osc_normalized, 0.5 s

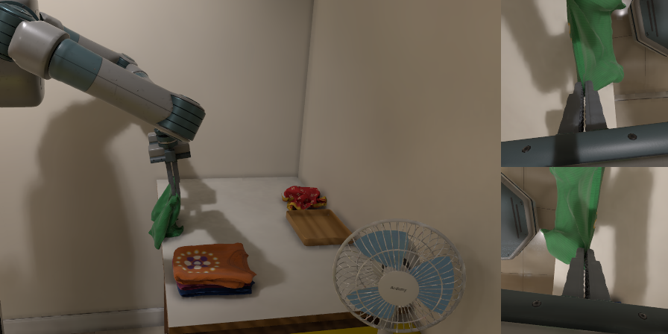R 513 -23 944, 16 3 -99, 98 -16 15, 3. L 537 122 945, 14 -7 -99, -98 16 -15, 4. Base. Camera 171 -1498 1539, 36 88 -32, 93 -36 5

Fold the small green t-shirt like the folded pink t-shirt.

[0.252, -0.044, -0.162, 0.006, 0.067, 0.003, 1.00, 0.249, -0.040, -0.161, 0.012, 0.063, -0.001, 0.98, 0.000, 0.000, 0.000]
